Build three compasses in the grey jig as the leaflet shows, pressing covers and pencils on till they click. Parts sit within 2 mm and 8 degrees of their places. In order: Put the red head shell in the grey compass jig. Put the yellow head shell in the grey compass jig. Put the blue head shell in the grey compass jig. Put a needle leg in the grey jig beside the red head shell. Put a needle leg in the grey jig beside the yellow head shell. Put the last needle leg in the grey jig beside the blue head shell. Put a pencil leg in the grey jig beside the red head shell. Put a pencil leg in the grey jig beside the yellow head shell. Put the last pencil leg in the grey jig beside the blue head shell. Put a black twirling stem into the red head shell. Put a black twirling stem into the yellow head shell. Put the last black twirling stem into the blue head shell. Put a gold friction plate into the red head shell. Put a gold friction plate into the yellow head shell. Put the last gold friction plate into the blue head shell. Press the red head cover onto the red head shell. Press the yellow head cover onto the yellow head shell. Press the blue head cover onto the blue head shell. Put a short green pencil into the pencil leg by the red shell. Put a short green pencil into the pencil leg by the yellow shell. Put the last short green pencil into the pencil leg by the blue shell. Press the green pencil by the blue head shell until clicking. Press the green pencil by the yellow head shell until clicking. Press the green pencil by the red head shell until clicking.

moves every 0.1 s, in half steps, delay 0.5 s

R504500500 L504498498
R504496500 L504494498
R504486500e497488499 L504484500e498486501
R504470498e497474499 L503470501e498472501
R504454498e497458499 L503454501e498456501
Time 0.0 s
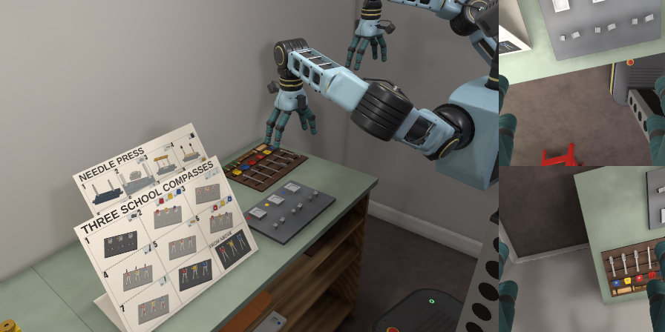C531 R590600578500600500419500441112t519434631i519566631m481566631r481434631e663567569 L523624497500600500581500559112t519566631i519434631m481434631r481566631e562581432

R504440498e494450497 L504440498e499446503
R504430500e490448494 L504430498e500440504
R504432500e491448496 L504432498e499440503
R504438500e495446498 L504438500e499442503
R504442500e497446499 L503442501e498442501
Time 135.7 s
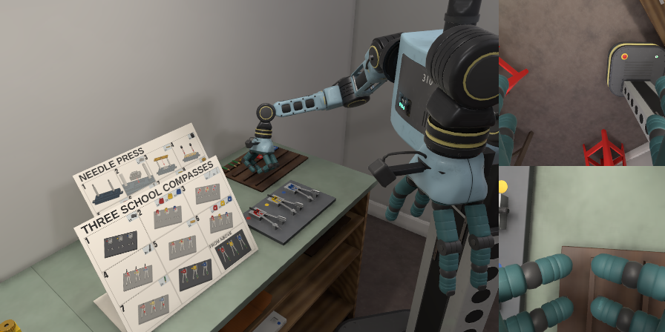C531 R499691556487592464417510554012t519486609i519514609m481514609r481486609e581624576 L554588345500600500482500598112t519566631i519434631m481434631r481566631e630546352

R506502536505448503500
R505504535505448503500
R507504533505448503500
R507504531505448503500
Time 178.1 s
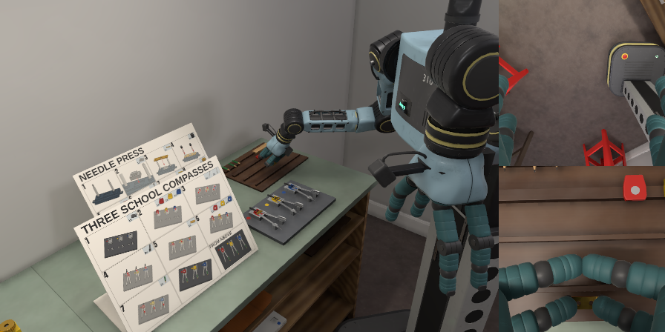C531 R510690574462586533564500576000t519494609i519507608m481516610r481489610e606639557 L554588345500600500482500598112t519566631i519434631m481434631r481566631e629546352

R528516446
R518516468
R510516484
hold
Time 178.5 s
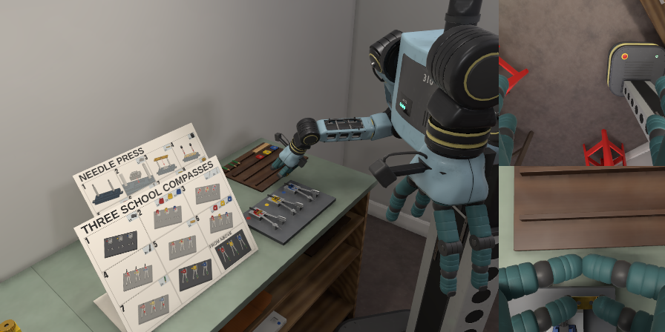C531 R520691556462586533566500575000t519494609i519507608m481516610r481488610e615640549 L555588345500600500482500598112t519566631i519434631m481434631r481566631e629545352

hold
R501502502
R501502502
hold
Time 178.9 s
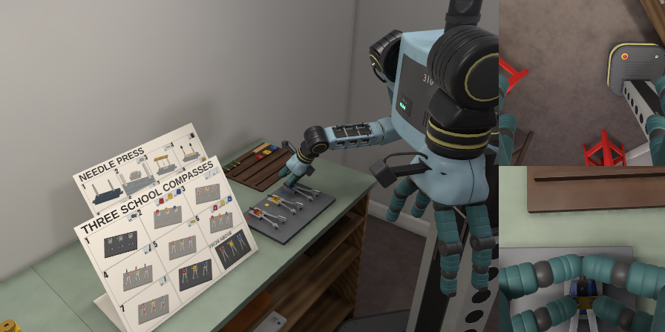C531 R524693547463587533566500575000t519494609i519507608m481516610r481488610e619640544 L555588345500600500482500598112t519566631i519434631m481434631r481566631e629546352

hold
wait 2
R501500504
hold
hold
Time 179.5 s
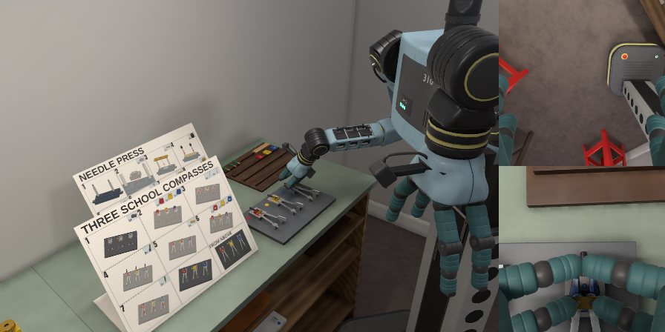C531 R524694546463587533566500575000t519494609i519507608m481516610r481488610e620640543 L555588345500600500482500598112t519566631i519434631m481434631r481566631e629546352

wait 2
R500502503
R498504501
hold
R501506502
R501506502
Rt500498500i500501499m500497498r500501498
Rt500492500i500507500m500500499r500497499
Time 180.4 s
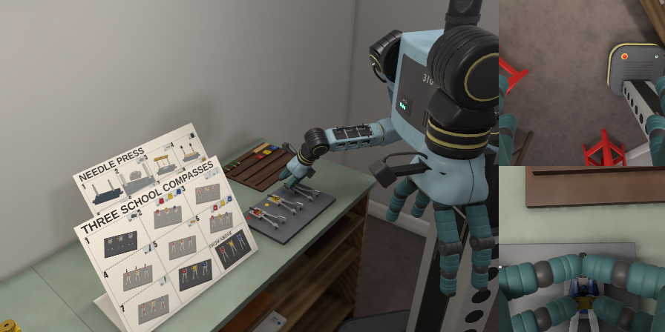C531 R524695546463587533566500575000t519494609i519507608m481516610r481488610e620640543 L555588345500600500482500598112t519566631i519434631m481434631r481566631e629546352

Rt500490500i500509500m500501499r500495499
Ri500509501m500502500r500495500
hold
Rm500501500
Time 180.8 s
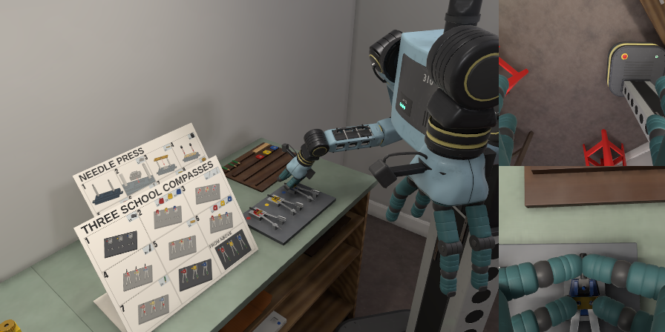C531 R524695546463587533566500575000t519494609i519507608m481516610r481488610e619640543 L555588345500600500482500598112t519566631i519434631m481434631r481566631e629546352

Ri500501500
Rt500499500
hold
hold
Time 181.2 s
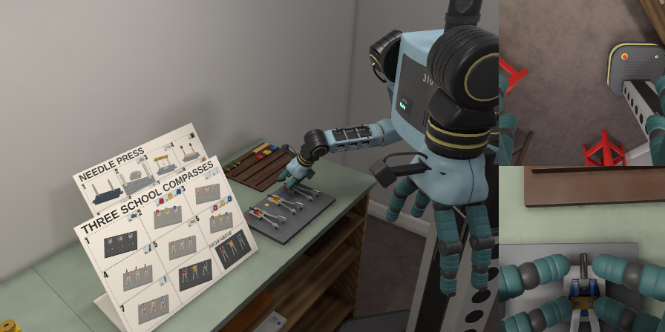C531 R524696546463587533566500575015t519484609i519515609m481517609r481484609e619640543 L555588345500600500482500598112t519566631i519434631m481434631r481566631e629546352

R501488502
R499476506
R490468529
R476472556t500496500i500504500m500504500r500496500e482498532
R461480586500498500500e468498547
R452490606e459496554
R445494617498496501500e455494555
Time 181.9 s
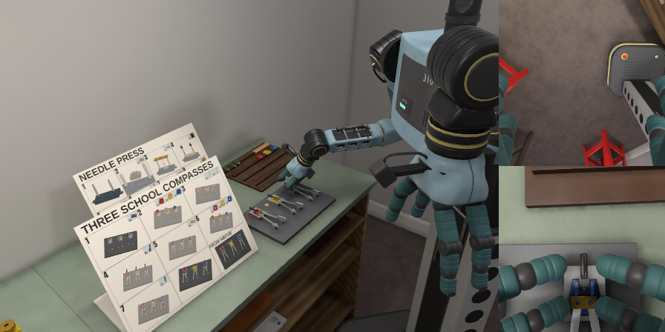C531 R524695546463587533566500575018t519483609i519517609m481517609r481483609e619640543 L555588345500600500482500598112t519566631i519434631m481434631r481566631e629546352

R444496621e452492555
R445496622501496502500e451490553
R445496622e446488551
R446498621501498502500e445484550
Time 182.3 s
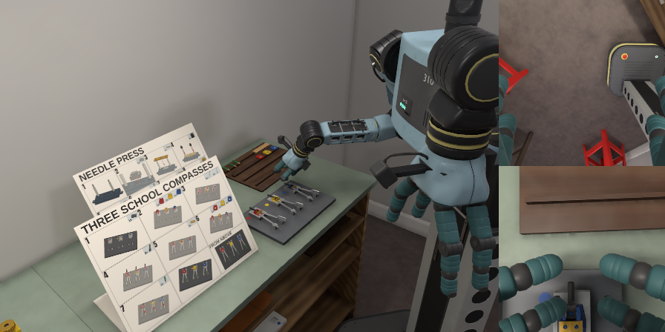C531 R520691555463587533565500576024t519479609i519520609m481520609r481480609e617640547 L555588345500600500482500598112t519566631i519434631m481434631r481566631e629546352

R446498621500498500500
R447500618
R450502613501496502500
R459508598
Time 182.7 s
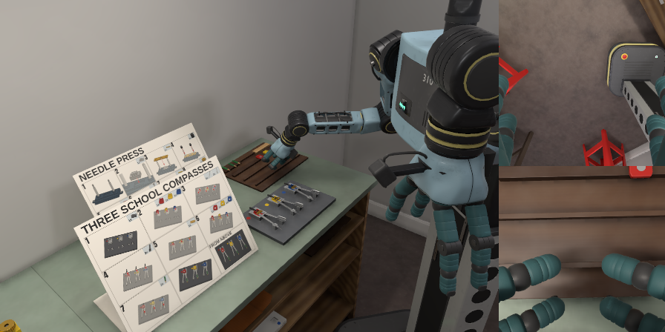C531 R511691574462587532564500577026t519479609i519521609m481521609r481479609e609639555 L554588345500600500482500598112t519566631i519434631m481434631r481566631e629546352

R466512582
R477514557
R485514538
R492512519
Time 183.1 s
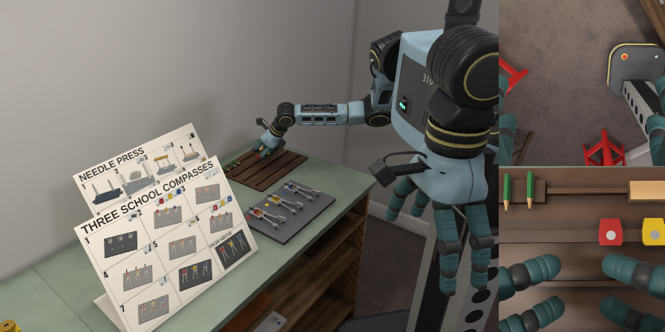C531 R502691593462587531563500578026t519479609i519521609m481521609r481479609e600637563 L554588345500600500482500598112t519566631i519434631m481434631r481566631e629546352

hold
hold
hold
hold
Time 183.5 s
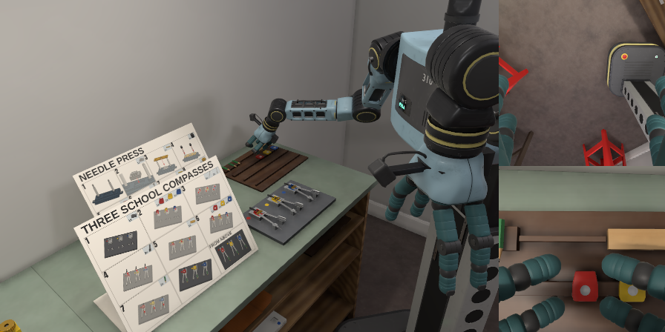C531 R496693606461587531562500578026t519479609i519521609m481521609r481479609e591634567 L554588345500600500482500598112t519566631i519434631m481434631r481566631e629546352

hold
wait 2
R502498499
hold
hold
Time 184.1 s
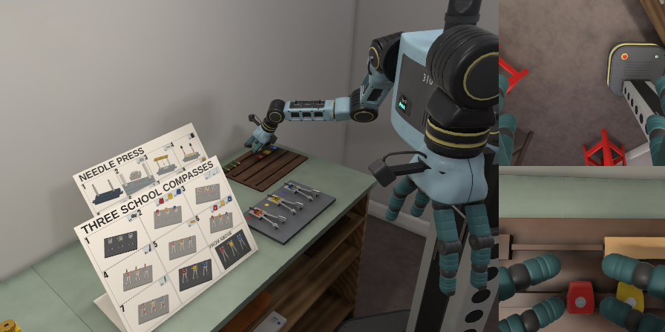C531 R496694608461586531562500578026t519479609i519521609m481521609r481479609e589634567 L554588345500600500482500598112t519566631i519434631m481434631r481566631e629546352

hold
R502510499500498500500e499498506
R503520497
R503526497
R502524499
R502518499
R502512499
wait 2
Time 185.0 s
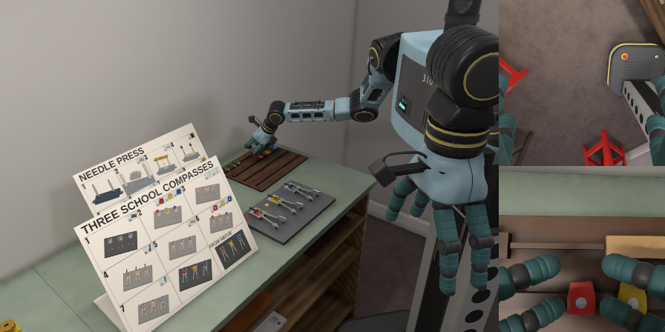C531 R496696607461587531561499579026t519479609i519521609m481521609r481479609e589634568 L554588345500600500482500598112t519566631i519434631m481434631r481566631e629546352

R501502502
R501500502t500505500i500495500m500495500r500505500
hold
Rt500505500i500495500m500495500r500505500
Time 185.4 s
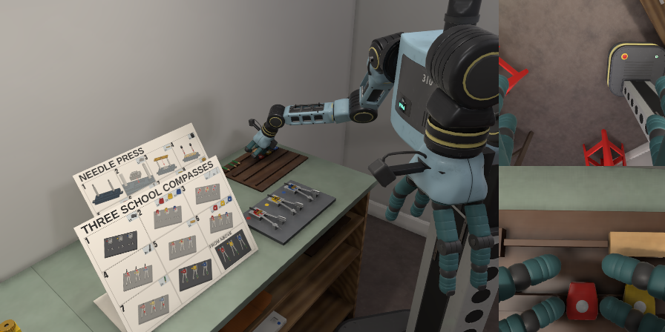C531 R496699607461587531561499579026t519479609i519521609m481521609r481479609e588634567 L554588345500600500482500598112t519566631i519434631m481434631r481566631e629546352

Rt500505500i500495500m500495500r500505500
Rt500505500i500495500m500495500r500505500
Rt500505500i500495500m500495500r500505500
Rt500505500i500495500m500500499r500500499
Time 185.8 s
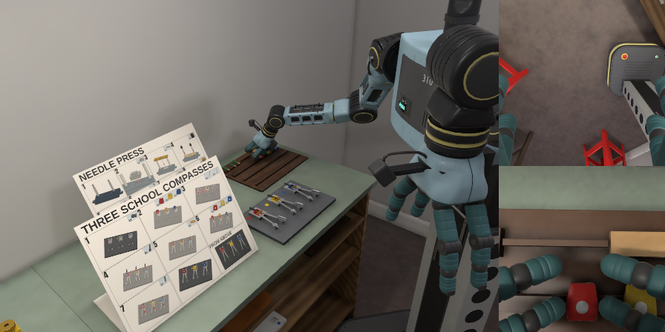C531 R496699607461587531561499579022t519481609i519519609m481519609r481481609e588635567 L554588345500600500482500598112t519566631i519434631m481434631r481566631e629546352

Rt500505500i500495500r500500499
Rt500505500i500495500
Rt500505500i500495500
Rt500499500i500500499m500498499r500501499
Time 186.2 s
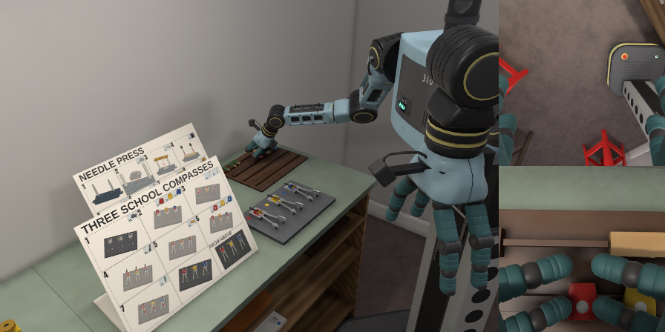C531 R496699607461587531561500579010t519487609i519513609m481516610r481485610e588635567 L554588345500600500482500598112t519566631i519434631m481434631r481566631e629546352

Rt500500499i500498498m500496498r500504498
Ri500499498r500503499
R503494500t500502498i500497497m500495497r500505497
R502488499
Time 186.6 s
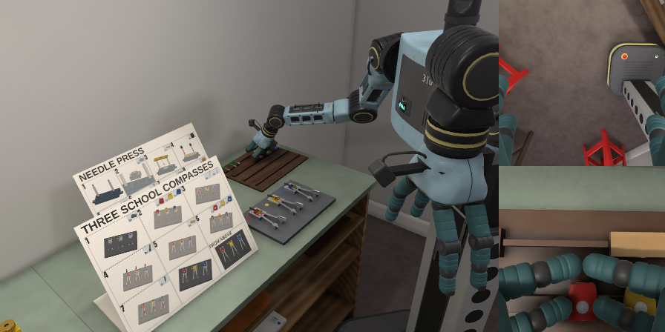C531 R496699607461587531561499579000t519493609i519508609m481516609r481485609e588635567 L554588345500600500482500598112t519566631i519434631m481434631r481566631e629546352

R502478499t500501499i500498498
R502472496t500500501i500499500m500497498r500503498
R503470487
R502474480
R502482483t500500499i500499499
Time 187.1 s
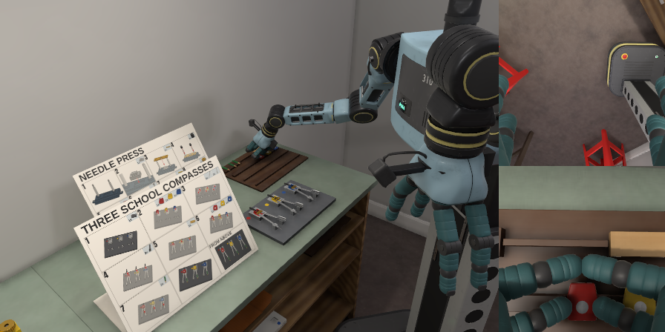C531 R496699607461587531561500579000t519493608i519507608m481516609r481485609e588635567 L554588345500600500482500598112t519566631i519434631m481434631r481566631e629546352

R501490489
hold
Rt500501499i500498498m500495497r500505497
hold
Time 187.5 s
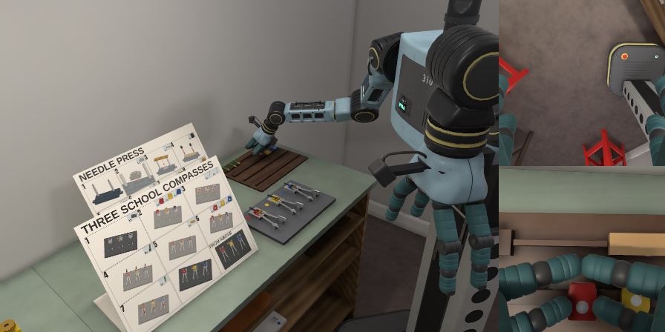C531 R496695606461587531561500579000t519493609i519507608m481516609r481485609e590634567 L554588345500600500482500598112t519566631i519434631m481434631r481566631e629546352

Rt500501500i500499500m500497498r500503498
R502496493
R502488483
R501484458
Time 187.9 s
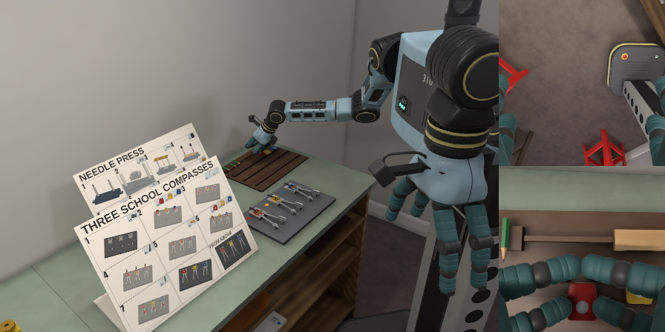C531 R496693604461586531561499579000t519493608i519507608m481516609r481485609e590634567 L554588345500600500482500598112t519566631i519434631m481434631r481566631e629546352

R501484425i500500499e512512483
R499488395e513518471
R497492373e511524463
R498496362498502501500i500498499m500496498r500504498e506528454
R499496356t500501499m500495497r500505497e501528450
R499498356e497528446
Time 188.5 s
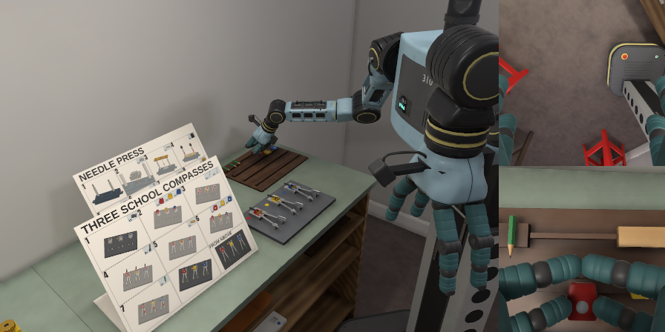C531 R496692602461586531561500579000t519493608i519507608m481516609r481485609e591635567 L554588345500600500482500598112t519566631i519434631m481434631r481566631e629546352

R499498356t499500500i500499500m500497499r500503498e492528442
R499500356t500499500e486526439
R498498355t500500501e482524437
R498498355499502498500t501500500m500497498e478522435
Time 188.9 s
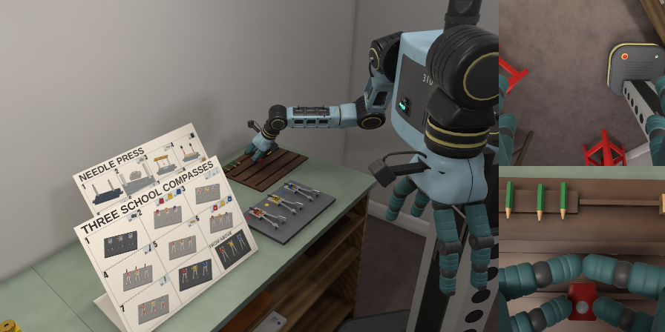C531 R495690583461586531561499579000t519493608i519507608m481516609r481485609e593638561 L554588345500600500482500598112t519566631i519434631m481434631r481566631e629546352

R498498355t500502499i500498498m500495497r500505497e474520431
R499500356e475518428
R499500359e473514426
R499502369t500500499i500499500m500497498r500503498e474510431
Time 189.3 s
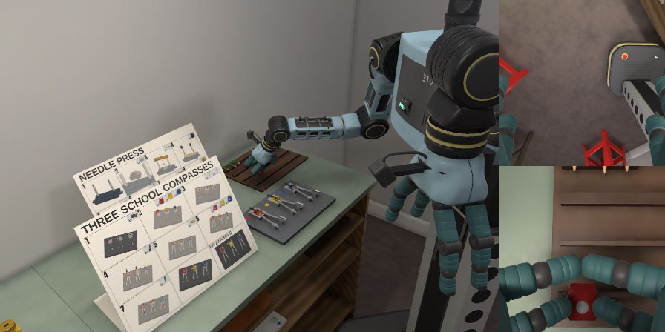C531 R495690560461586531562500578000t518493608i519507608m481516609r481485609e593643552 L554588345500600500482500598112t519566631i519434631m481434631r481566631e629546352

R500506386498500501500t500499500i500499500e478506438
R501508409t501500500i500499500e482502450
R501512435t500501500i500500499
R500510459t500502499i500498498m500495497r500505497
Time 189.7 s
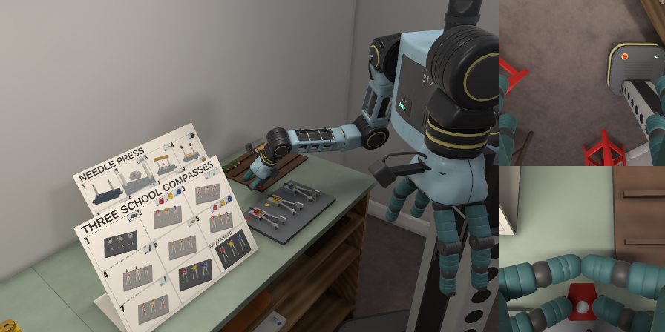C531 R494690537462587532563499578000t519493608i519507608m481516609r481485609e589646541 L554588345500600500482500598112t519566631i519434631m481434631r481566631e629546352

R500512482t500501500i500500499m500497498r500503499
Rr500503498
R502504499500500500500
R501502502i500499500r500503498
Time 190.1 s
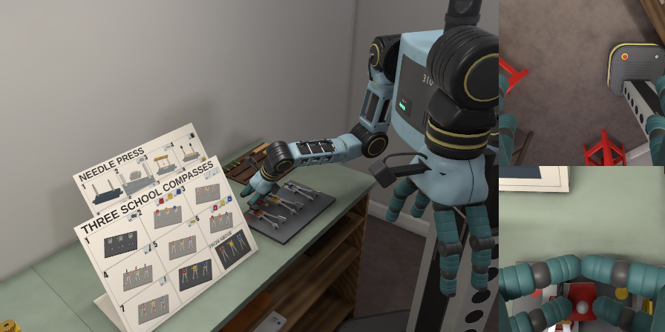C531 R494691517462587532563499578000t519493608i519507608m481516609r481485609e585648531 L554588345500600500482500598112t519566631i519434631m481434631r481566631e630546352

Rt500501499i500498499m500495497r500505497
hold
hold
Rt499500500i500499500m500497498r500503498
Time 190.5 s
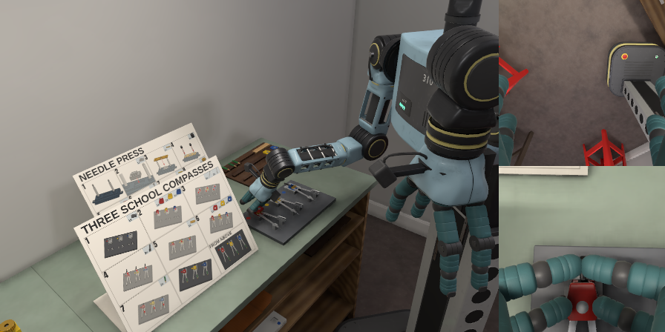C531 R494693512461587532563500578000t519493608i519507608m481516609r481485609e584648528 L554588345500600500482500598112t519566631i519434631m481434631r481566631e630546352

hold
R501498504
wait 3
R503502503500502500500
R503504503500504500500
R503506503
R503506503
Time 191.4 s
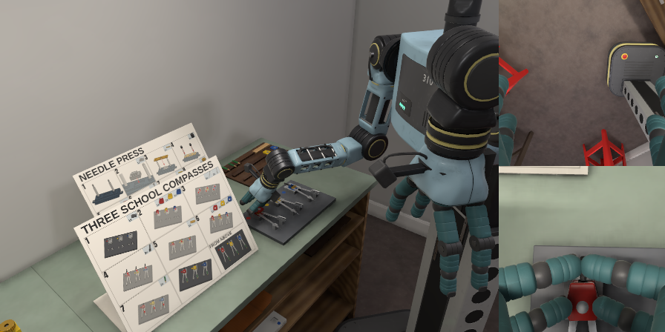C531 R494693512461587532563500578000t518493608i519507608m481516609r481485609e584648528 L554588345500600500482500598112t519566631i519434631m481434631r481566631e630546352

R503508503
R503510503
R500512503
R500516503
R500520503t501500500
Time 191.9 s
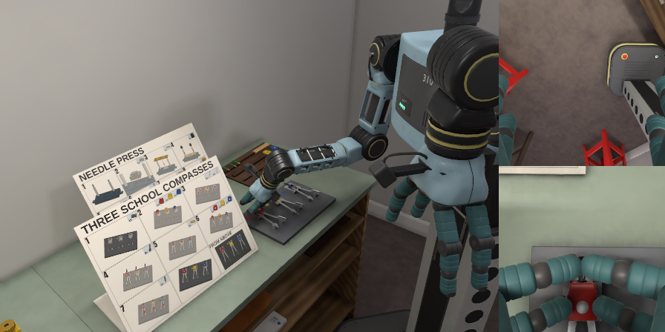C531 R494694512462587532564500577000t518493608i519507608m481516609r481485609e584648528 L554588345500600500482500598112t519566631i519434631m481434631r481566631e630546352

R500524503
R498526504t500501499i500499499m500496499r500504499
Rt500502499i500498498m500495499r500505499
R501524504
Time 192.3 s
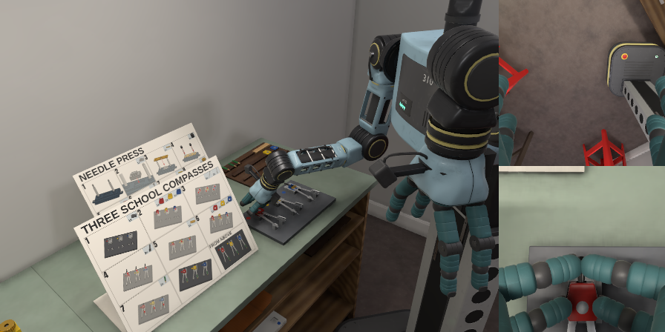C531 R494695513462587533564500576000t518493608i519507608m481516609r481485609e584648527 L555588345500600500482500598112t519566631i519434631m481434631r481566631e630546352

R501522504t500501500i500500499m500496501r500503501
R503514503
R503506503
R504500502i500499500
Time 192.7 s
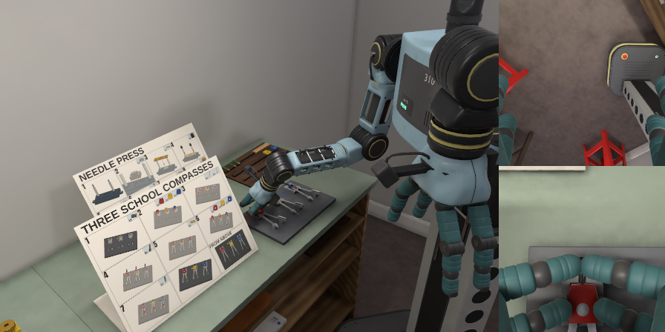C531 R494696513462587532564500576000t519493608i519507608m481516607r481485607e584647527 L555588345500600500482500598112t519566631i519434631m481434631r481566631e629545352

R504492502t500500499i500499500m500497501
Rt500496500i500502500m500499500r500501500
Rt500490501i500509501m500502501r500498501
R501496502t500487501i500513501m500504500r500495500
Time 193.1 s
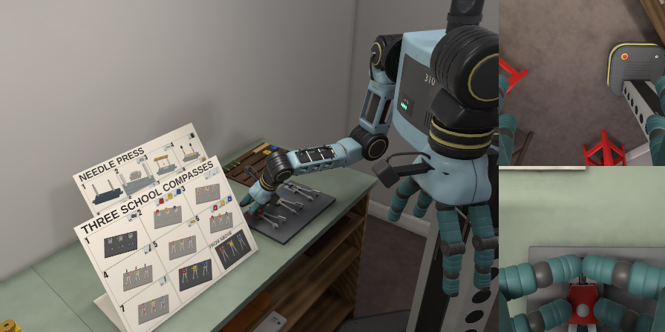C531 R494696513462587531564500577000t519493608i519507608m481516607r481485607e583647527 L555588345500600500482500598112t519566631i519434631m481434631r481566631e629546352

Rm500505501r500495501
hold
hold
hold
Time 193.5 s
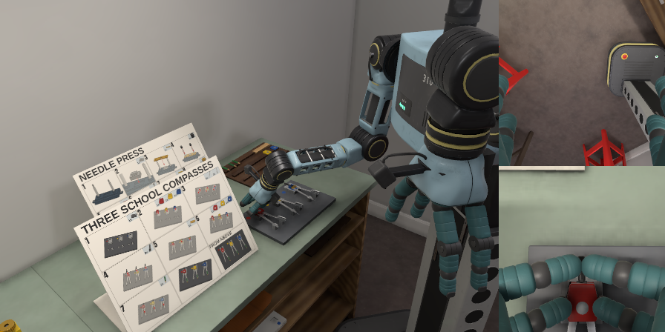C531 R494695513462587532564500576001t519491608i519508608m481516609r481484608e584648527 L554588345500600500482500598112t519566631i519434631m481434631r481566631e629546352

hold
hold
hold
R503486503
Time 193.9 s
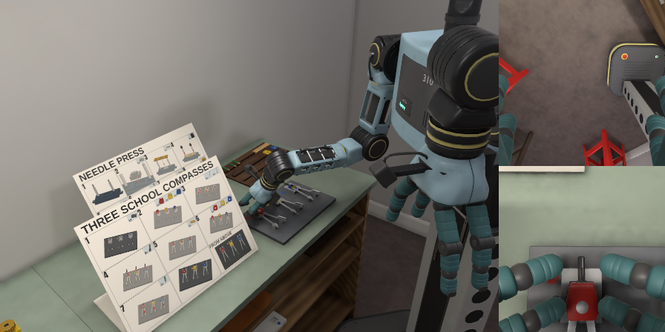C531 R494695513462587533564500576024t519480609i519520609m481520609r481480609e584648527 L554588345500600500482500598112t519566631i519434631m481434631r481566631e630546352

R503474510
R503472539e507500528
R507478575t500499500e515500547
R509488606e523496564
R511494625e530494568
R513498634e533490572
R513498636e533486572
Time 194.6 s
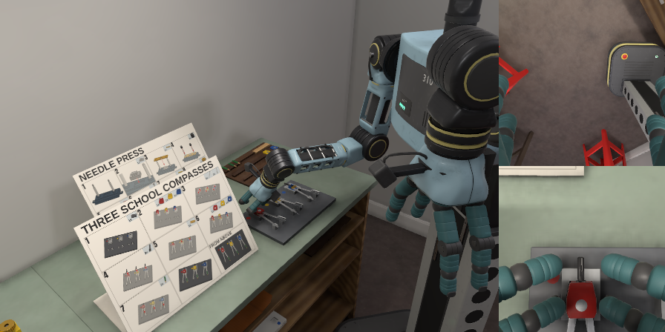C531 R494692513462587532564500577025t519480609i519520609m481521609r481480609e585648527 L554588345500600500482500598112t519566631i519434631m481434631r481566631e630546352

R512498638e531482570
R513498639e529480567
R513498639e528478563
R514498638e525476559
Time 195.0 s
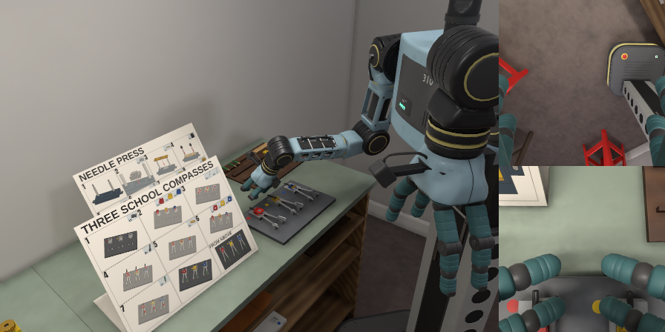C531 R495690529462587532564500577026t519479609i519520609m481521609r481480609e588647536 L554588345500600500482500598112t519566631i519434631m481434631r481566631e630546352

R514498638500498500500e521474558
R513498636e517474556
R512498638e515472553
R512498638e509472549
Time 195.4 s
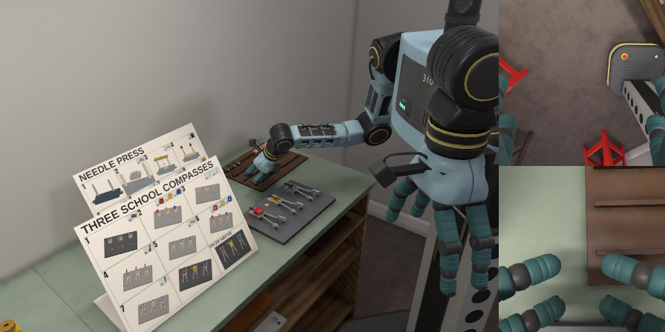C531 R497690551462587532564500577026t519479609i519521609m481521609r481480609e593645547 L554588345500600500482500598112t519566631i519434631m481434631r481566631e629546352

R514500638e505470547
R514498638e501470546
R515500632e497470544
R514502628e490472539
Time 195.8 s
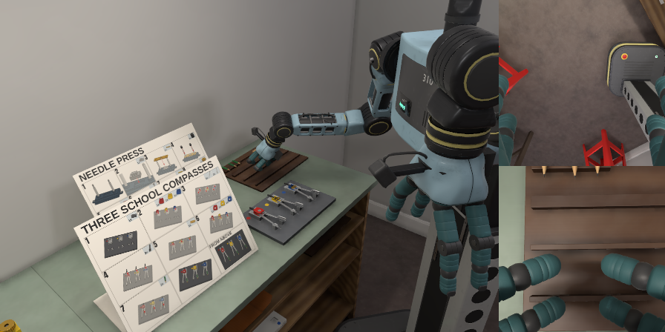C531 R499690573462587531564500577026t519479609i519521609m481521609r481480609e596641556 L554588345500600500482500598112t519566631i519434631m481434631r481566631e629546352

R513506614e487476531
R510510595501500502500e486480524
R507514569
R507514546
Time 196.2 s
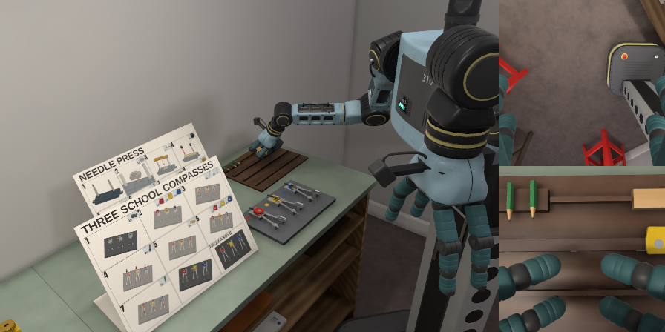C531 R501691595462587531563500577026t519479609i519521609m481521609r481480609e597636564 L554588345500600500482500598112t519566631i519434631m481434631r481566631e629546352

R506510526
R504506512
hold
hold
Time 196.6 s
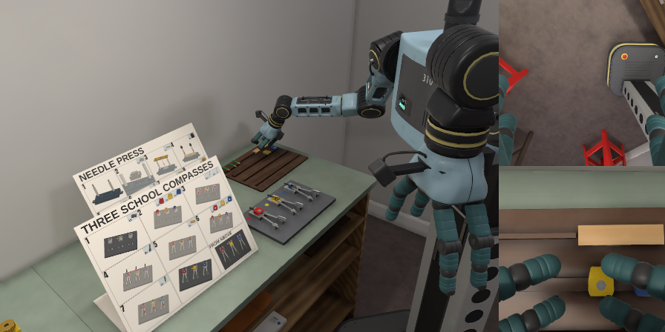C531 R503692612462587531563500577026t519479609i519521609m481521609r481480609e595632570 L554588345500600500482500598112t519566631i519434631m481434631r481566631e629546352

hold
hold
hold
R502498499
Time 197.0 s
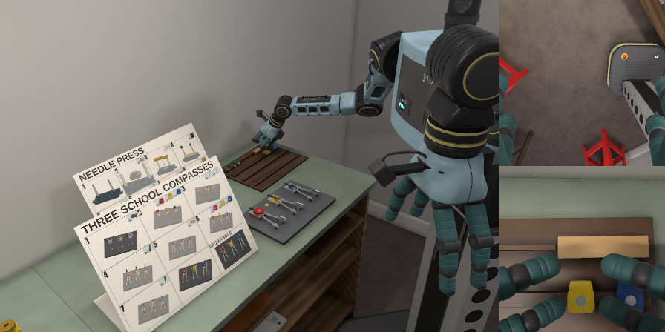C531 R503694617461587531563500577026t519479609i519521609m481521609r481480609e594631571 L554588345500600500482500598112t519566631i519434631m481434631r481566631e629546352

R502498496
hold
hold
R502500499
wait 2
R501510502
R501520502500498500500
